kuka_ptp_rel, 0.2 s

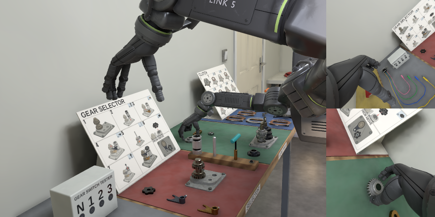R joints 44 35 -31 60 63 -59 -30, 640 -313 21, 0 0 -100, 87 50 0, 51, tips 13 8 105, 20 72 105, 5 73 105, -8 34 55, -18 33 49. L joints 54 120 -29 116 113 -70 10, 347 450 396, 0 0 -100, -100 0 0, 81, tips 13 10 103, 18 -89 104, 3 -90 105, -11 -90 102, -24 -88 86. Torso joints 799. Base. Camera -10 921 514, 52 -82 -24, -85 -53 -6

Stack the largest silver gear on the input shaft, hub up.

R: PTP_REL {A1 -0.09, A2 -0.28, A3 0.01, A4 -0.55, A5 0.00, A6 0.36, A7 -0.40}
R: GRIP(43.1)
R: SET_index({index_x 0.2, index_y -4.3, index_z 0.0})
R: SET_middle({middle_x 0.0, middle_y -4.3, middle_z 0.6})
R: SET_ring({ring_x 0.0, ring_y 0.0, ring_z 0.9})
L: PTP_REL {A1 -0.07, A2 -0.04, A3 0.05, A4 -0.03, A5 -0.03, A6 0.00, A7 0.03}
